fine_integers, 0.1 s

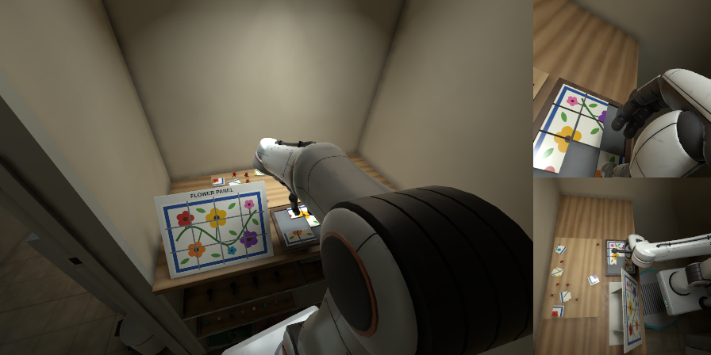R 416 -202 978, 5 -2 -100, -35 -94 0, 46, tips 21 32 176, 34 100 178, 9 100 178, -14 57 94, -30 55 85. Base. Camera 19 123 1517, 72 -30 -62, -39 -92 0
41584,-20207,97778,30778,-5548,874,4621,2123,3242,17642,3386,10000,17842,915,9987,17800,-1395,5690,9367,-3000,5509,8484,0,0,0

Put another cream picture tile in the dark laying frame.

46864,-20263,99937,30173,-8207,581,4637,2143,3275,17658,3388,9943,17846,912,9943,17799,-1404,5778,9279,-2965,5509,8502,-6,1,0
